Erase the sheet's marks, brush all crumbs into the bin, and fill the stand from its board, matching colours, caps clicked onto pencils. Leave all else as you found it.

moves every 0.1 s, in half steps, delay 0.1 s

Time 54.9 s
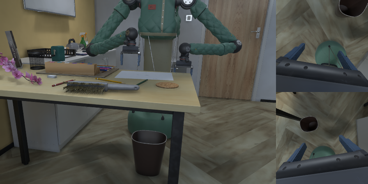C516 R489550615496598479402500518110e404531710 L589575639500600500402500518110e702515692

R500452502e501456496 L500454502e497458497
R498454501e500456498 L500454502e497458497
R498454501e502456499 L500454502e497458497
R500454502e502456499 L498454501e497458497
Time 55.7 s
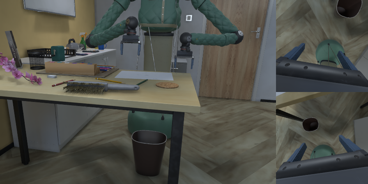C516 R489532615496598479402500518110e404513710 L589557639500600500402500518110e702496692

R500456502e502458499 L498456501e497460497
R500454502e503456497 L500454502e497458497
R497456503e502456499 L500454502e497458497
R497452503e501456496 L500452502e497458497
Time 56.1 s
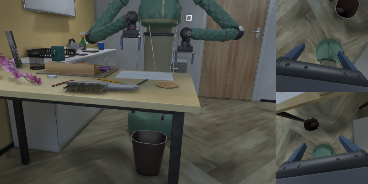C516 R489523615496598479402500518110e404504710 L589548639500600500402500518110e702487692

R500452502e501456496 L500452502e497458497
R500454502e503456497 L500454502e497458497
R500460502e502456499 L500460502e497458497
R500468502e502460500 L498468501e494464499
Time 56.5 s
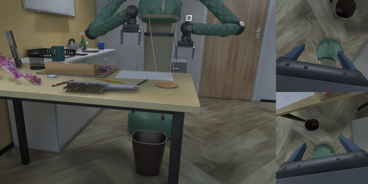C516 R489514615496598479402500518110e404495711 L589539639500600500402500518110e702478692

R498476501e502470499 L498476501e494474499
R498486501e502484499 L500484502e497488497
L500492502
hold
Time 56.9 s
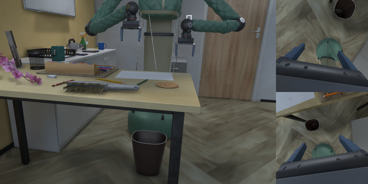C516 R489511615496598479402500518110e404491711 L589536639500600500402500518110e702475693

hold
B501500501
R499496504 B506500501
B512500500
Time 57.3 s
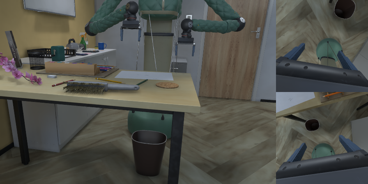C516 R489510615496598479402500518110e403491710 L589536639500600500402500518110e702475692

B519499499
B526499499
B533499500
B538499500
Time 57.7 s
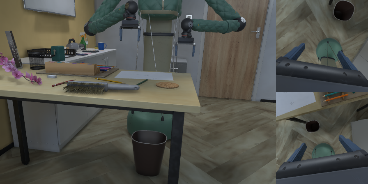C516 R487510606496598479402500518110e401491700 L587536630500600500402500518110e700475682

B541498500
B543498499
B546498499
B547498499
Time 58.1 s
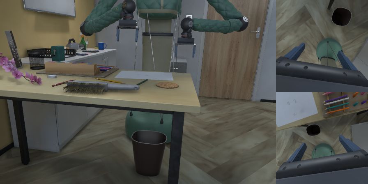C516 R483510589496598479402500518110e397491684 L583536613500600500402500518110e696475664

B547498500
B545498500
B542498499
B537498499
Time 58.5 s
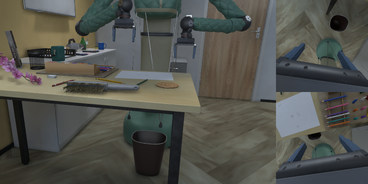C516 R478511571496598479402500518110e393491666 L579536595500600500402500518110e692475646

B533498500
B527499500
B520499500
B513499500
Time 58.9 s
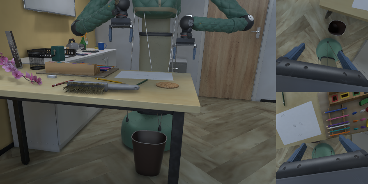C516 R475511559496598479402500518110e391491655 L575536583500600500402500518110e689474635

hold
hold
hold
R474490512494500501500 L481482493494500501500
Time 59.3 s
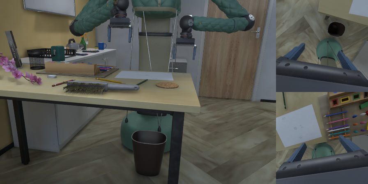C516 R475510557496598479402500518110e390491654 L575536581500600500402500518110e689474634

R448484520489500502500 L462468480487500501500
R418476532485500503500 L441452471481500504500
R404468539481500504500 L429442469478500505500
R394464546478500505500 L424434465476500505500
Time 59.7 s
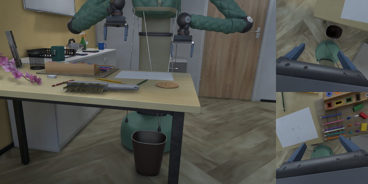C516 R464507562495596471402500518110e377482667 L567529577498600491402500518110e682481630

R394462548476500505500 L424434467474500504500
R399464545477500503500e406390601 L427436468474500504500
R401466544479500503500 L428436466474500504500
R415470537483500504500 L426436464474500504500
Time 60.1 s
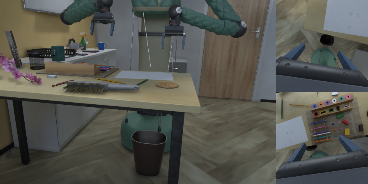C516 R442500571493589456402501518110e358460688 L551516570495596473402500518110e669490623

R437476530486500505500 L428436464476500505500
R465484516491500502500 L428436464474500506500e426526447
L432438467476500507500
R502496500 L441444471479500503500
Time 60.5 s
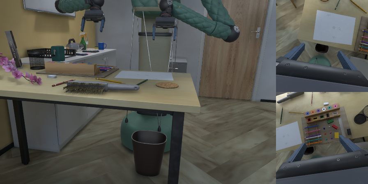C516 R431496576491585448402501518110e350446696 L536503562492590457402500518110e654496613

L454454479483500502500
L474474490489500502500
hold
hold
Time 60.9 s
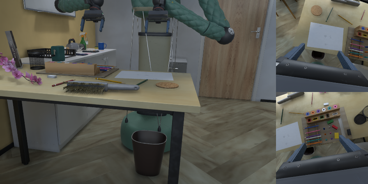C516 R430496576491585449402500518110e351446697 L527496558491585448402501518110e646498609

hold
hold
L502498500
R500498502
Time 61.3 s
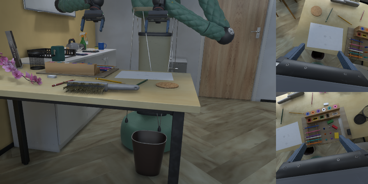C516 R431496576491585449402500518110e351446697 L528496559491585448402500518110e647498609

R500498502 L502498500
hold
L504498501
hold
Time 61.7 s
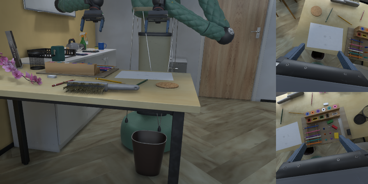C516 R430496576491585449402500518110e350446697 L528496558491585448402500518110e647498609

hold
R500506492508500500500 L500508490508500500500
R496514481517500498500 L497518477517500498500
R495524468528500496500 L495528462528500496500
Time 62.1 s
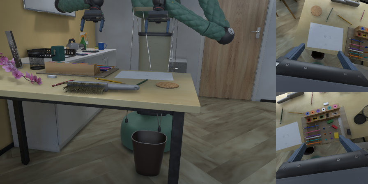C516 R430497575491587452402500518110e351448694 L528497557491587452402500518110e645498608

R495528462534500494500 L494532455534500494500
R496530458537500492500 L493534453536500494500
R495526460534500494500 L494534455534500494500
R497526462536500494500 L494534457536500494500e460490451
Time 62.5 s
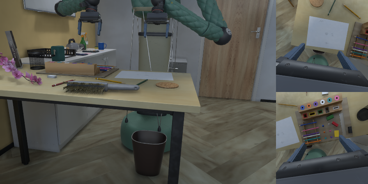C516 R428504567495596473402500518110e356458680 L526505548495596473402500518110e637499602

R497524462536500494500 L494530457534500494500e476470428
R498522467530500495500 L495526462530500495500e490460423
R498516473524500495500 L497520468524500495500e495462435
R499506487 L499508485513500499500e495476462
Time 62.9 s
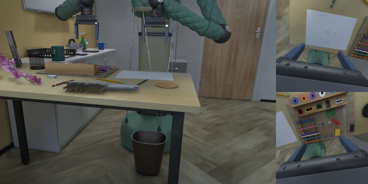C516 R427509559500600496402500518110e362464667 L524511539500600496402500518110e635493589

L501500496
hold
L503496503500500500500
hold
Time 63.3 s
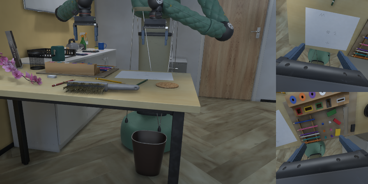C516 R427510558500600499402500518110e362465666 L524512538500600499402500518110e635491588

R501496496502498500460
R491482479501486502460
R481464460501470504460
R469446441502456509460
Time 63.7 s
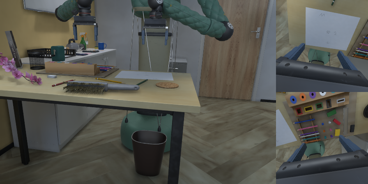C516 R426509556500600500401500514106e362464664 L524512537500600500402500518110e635491588

R464438429504446509460
R458440420506438510474
R455450413508434510500
R454482411508432510500
